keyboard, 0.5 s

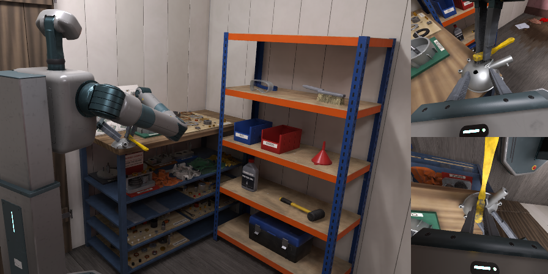R -402 546 1858, -34 93 14, -68 -14 -72, 21. L -465 564 1867, 76 64 11, 15 0 -99, 58. Base. Camera 1470, 1 28 96, 100 -4 0

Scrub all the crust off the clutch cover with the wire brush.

R> a6 r1 s8 x21 L> x1
